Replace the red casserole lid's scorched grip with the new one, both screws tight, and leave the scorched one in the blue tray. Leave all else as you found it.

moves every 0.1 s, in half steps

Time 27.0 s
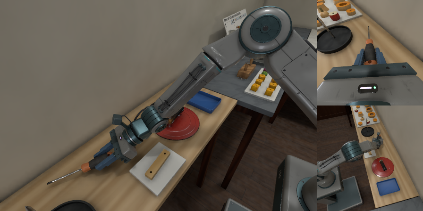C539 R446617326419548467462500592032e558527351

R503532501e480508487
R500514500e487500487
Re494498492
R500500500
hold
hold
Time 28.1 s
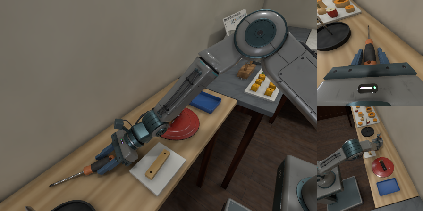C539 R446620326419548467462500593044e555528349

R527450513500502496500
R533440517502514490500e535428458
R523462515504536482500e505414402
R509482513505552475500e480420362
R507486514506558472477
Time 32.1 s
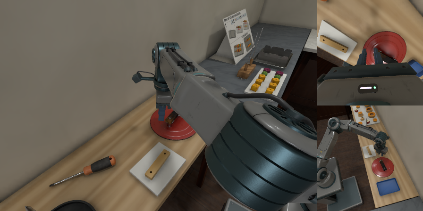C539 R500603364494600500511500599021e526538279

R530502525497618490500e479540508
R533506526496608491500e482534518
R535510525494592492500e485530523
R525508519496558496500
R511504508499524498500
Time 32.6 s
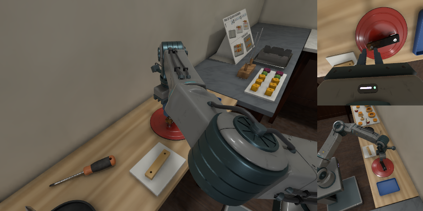C539 R507605370500600499577501564021e522546283

hold
hold
R502516504
R504532507500498500500
R503534505
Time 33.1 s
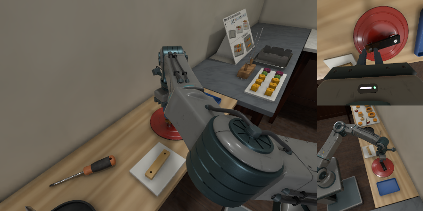C539 R508609371500600500577500564021e522548283

R501524502
R502512499
hold
hold
hold
R500500500500450500479e503492501
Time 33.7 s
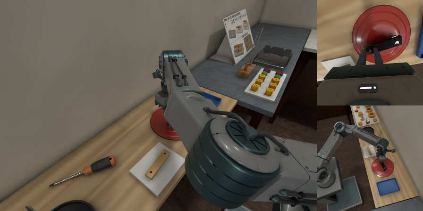C539 R508612371500600500577500564021e521549283

R500500500500400500500
R500500500501378502500e512470505
R500500500501378502500
R500500500500376500500e514466506
R501500502500376500500
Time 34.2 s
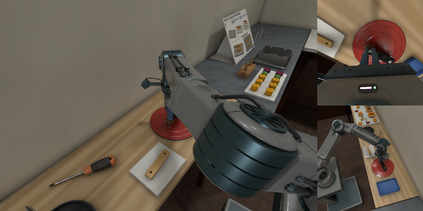C539 R508612371500600500487500599009e524541284

R501500502501376502500e516464510
R501500502501376502500
R501500502501376502500e519464511
R501500502500378500500
R501500502502378499500e521464514
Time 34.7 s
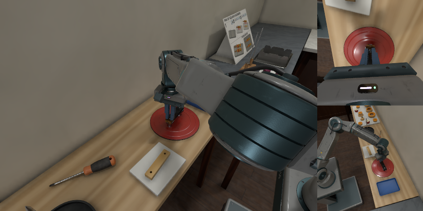C539 R508612371500600500405500531009e529531287

R501500502503376501500
R501500502501376502500e525462519
R501500502500376500500
R501500502500376500500e525466523
R501500502501376502500
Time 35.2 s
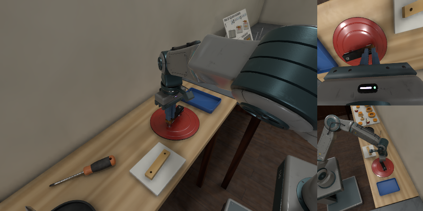C539 R508612371500600500423500436009e536521292

R501500502501378502500e529466526
R501500502501378502500
R501500502502376499500e529472528
R501500502502376499500
R501500502500376500500e528476529
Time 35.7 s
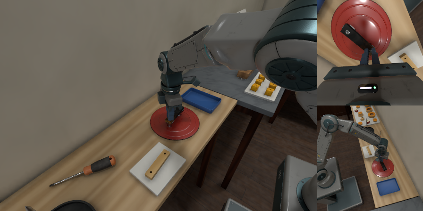C539 R508611371500600500535500406009e544513300

R502500504501376502500
R502500504501376502500e528478529
R502500504500394500512
R501500502502478499500
R500500500500568500500
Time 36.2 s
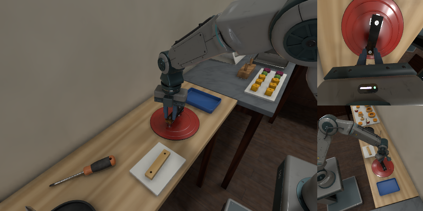C539 R508611371500600500593500463021e549509306

R498500496500614500500e471520470
R500500500500624500500
R500500500500624500500e466528468
R500500500498624501500
R499500498497624499500e468532471
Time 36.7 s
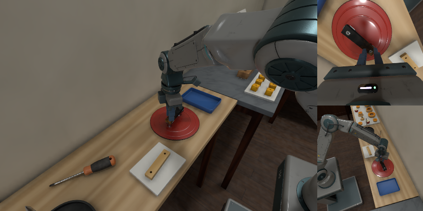C539 R508611371500600500522500402021e542514298

R500500500499624498500
R498500501500624500500e468536471
R500502500500624500500
R500502500497622499500e471540477
R500500500497622499500
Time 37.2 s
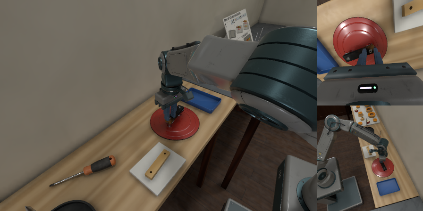C539 R508612371500600500415500447021e534524291

R500500500500624500500e474540479
R500500500500624500500
R500502500500624500500e476540483
R500500500498624501500
R500500500498624501500e478542487
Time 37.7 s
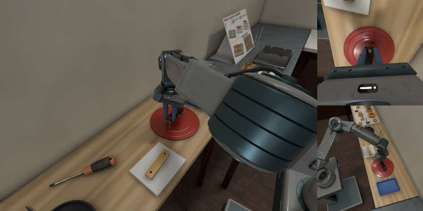C539 R508612371500600500410500543021e528534286

R500500500497624499500
R500502500499624498500e480540492
R500500500499616498500
R500500500500574500500
hold
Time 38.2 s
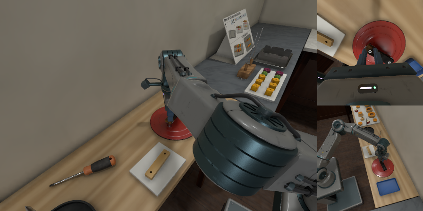C539 R508612371500600500498500600021e524542284

R500500500500504500500
Re497506499
hold
hold
R503500501
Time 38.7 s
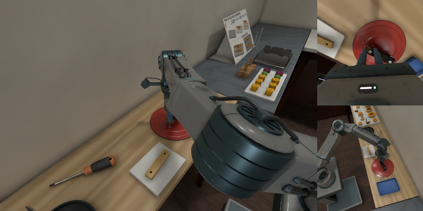C539 R508612371500600500500500600021e523543284

R503500501500492500479
R503500501500450500500
R502500499501404502500e512474505
R503500501501382502500
R503500501502378499500e518464509
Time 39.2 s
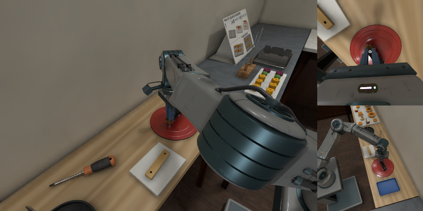C539 R508612371500600500446500584010e526538285

R503500501502376499500e519462511
R503500501500376500500
R503500501500376500500e521462516
R503500501501376502500
R503500501501376502500e524464517
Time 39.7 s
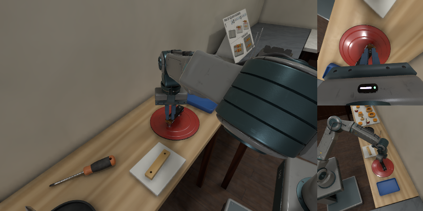C539 R508612371500600500401500488010e531527289

R503500501500376500500
R503500501502376499500
R503500501502376499500e528464524
R503500501500376500500
R504500503500376500500e527470527
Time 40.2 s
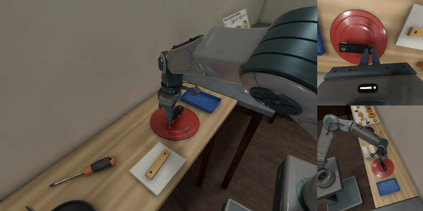C539 R508612371500600500468500405010e539518295

R504500503500376500500
R504500503502376499500
R504500503502376499500e529474528
R504500503503378501500
R504500503502378499500e527480527
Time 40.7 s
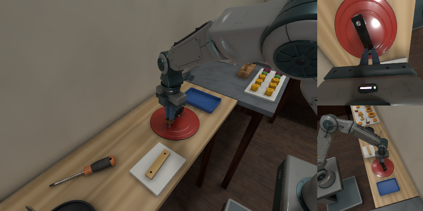C539 R508612371500600500564500423010e547511303

R504500503500392500511
R504500503500476500500
R501500502500568500500e482512482
R498500496500614500500
R496500497500624500500e468526467
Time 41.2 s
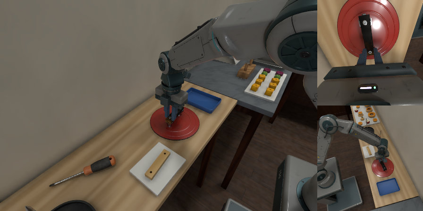C539 R508612371500600500571500429021e547510302

R503500501498624501500
R500500500497624499500e465532470
R500500500497624499500
R498502501499624498500e467534470
R500502500500624500500
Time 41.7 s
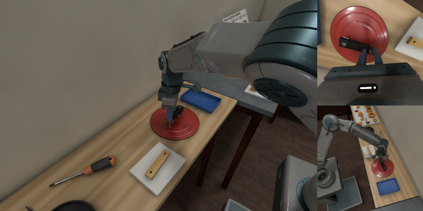C539 R508612371500600500467500406021e538518295

R499500498500622500500e471538472
R500500500497624499500
R500500500497624499500e471542479
R500500500500624500500
R500502500500624500500e474540479
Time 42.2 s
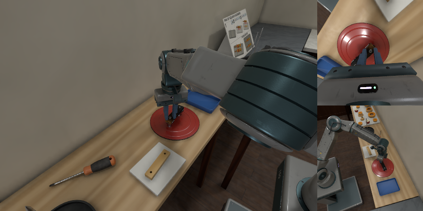C539 R508612371500600500402500478021e531528288

R500502500500624500500
R500502500497622499500e478540487
R500500500497622499500
R500500500500624500500e481538489
R500500500500624500500e481538489
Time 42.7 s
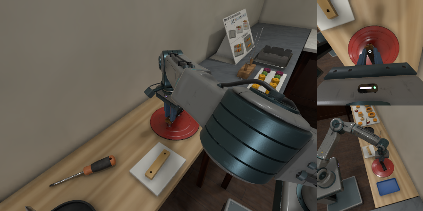C539 R508612371500600500447500585021e525538285

R500500500500616500500
R501500502500574500500
R500500500498528501500
hold
R500500500500500500500
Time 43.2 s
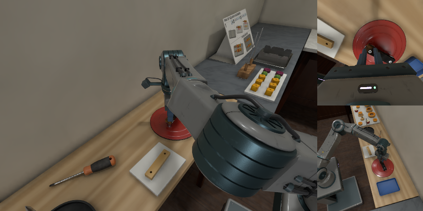C539 R508612371500600500500500600021e524542284

hold
R502500499500492500479e499506498
R501500502500450500500e504492503
R501500502502404499500
R500500500502380499500e515464508
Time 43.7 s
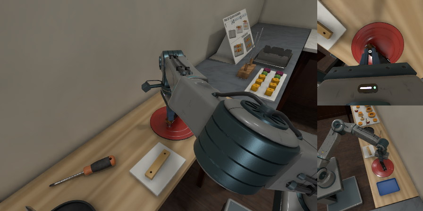C539 R508612371500600500476500597010e525540285

R500500500500376500500
R500500500500376500500e520464513
R500500500501376502500
R502500499500376500500e521464514
R502500499500376500500
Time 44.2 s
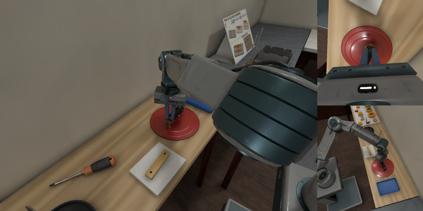C539 R508612371500600501400500510010e530530288

R503500501500378500500e523462520
R503500501500378500500
R503500501500376500500e525464523
R503500501500376500500
R503500501500376500500e528466524
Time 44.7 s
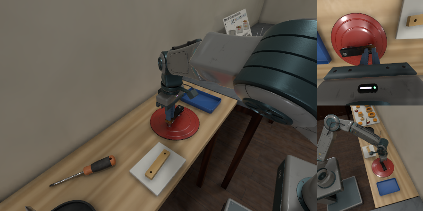C539 R508612371500600500448500415010e537520293

R503500501502376499500
R504500503502376499500e529470528
R504500503500376500500
R504500503500376500500e530474530
R504500503502378499500
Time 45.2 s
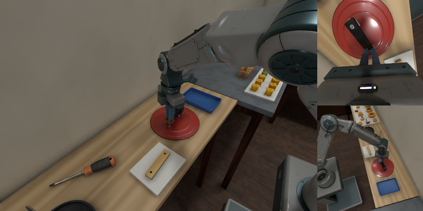C539 R508612371500600500555500416010e545512301

R504500503502378499500e528478529
R504500503500392500511
R504500503500476500500e504496504
R504500503500568500500
R499500498500614500500e471522470
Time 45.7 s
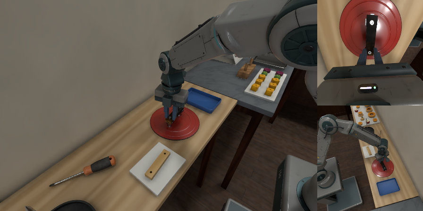C539 R508612371500600500585500447021e548510304

R500500500500624500500
R500500500500624500500e469528469
R500500500500624500500
R499500498498624501500e467534470
R500500500498624501500
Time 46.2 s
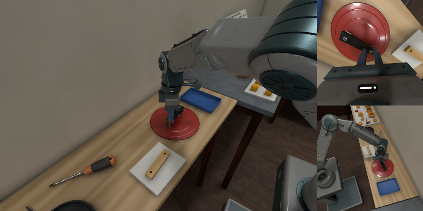C539 R508611371500600500489500401021e540517296

R498502501499624498500
R498500501499624498500e469538478
R500502500498624501500
R500500500498622501500e471540479
R502500499500622500500
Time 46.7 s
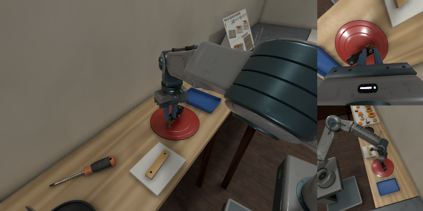C539 R508612371500600500406500467021e532526290

R500500500499624498500e475542481
R499502498497624499500
R500502500498624501500e478540487
R500500500500624500500
R500500500500624500500e480540487
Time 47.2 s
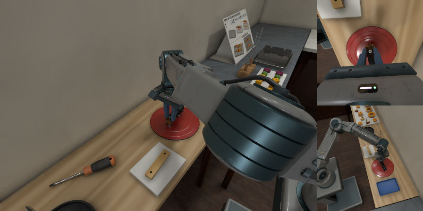C539 R508612371500600500429500571021e526537285

R500500500500624500500
R500500500500616500500e484536495
R500500500500574500500
hold
R500500500498504501500
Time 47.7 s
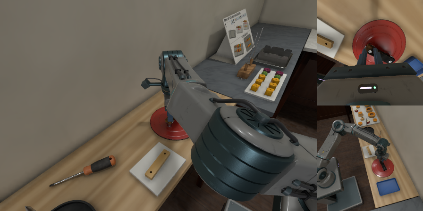C539 R508612371500600501499499600021e523544284

hold
hold
R500500500500452500479
R502500499502404499500e511474504
R503498501502382499500
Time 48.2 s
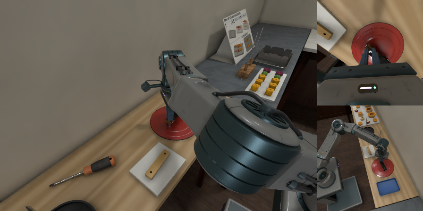C539 R508612371500600500467500594010e524540284

R503500501500382500500e515468508
R503500501500380500500
R503500501500380500500e519466511
R503500501500382500500
R503500501500382500500e521464514
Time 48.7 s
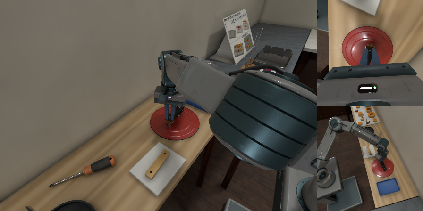C539 R508612371500600500401500516010e529531287

R501500502501382502500
R501500502501382502500e524464517
R501500502500380500500
R501500502502380499500e526466521
R501500502500382500500
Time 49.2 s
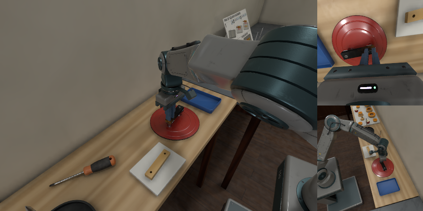C539 R508612371500600500440500420010e536521292

R502500504500382500500e528468524
R502500504501382502500
R504500503501382502500e528470524
R503500501500382500500
R503500501502380499500
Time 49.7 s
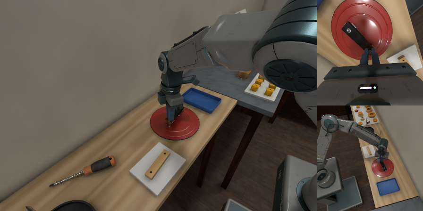C539 R508612371500600500541500409010e543513299

R504500503502380499500e529476526
R504500503500398500511
R504500503500480500500
R501500502500568500500e483514479
R498500496500614500500
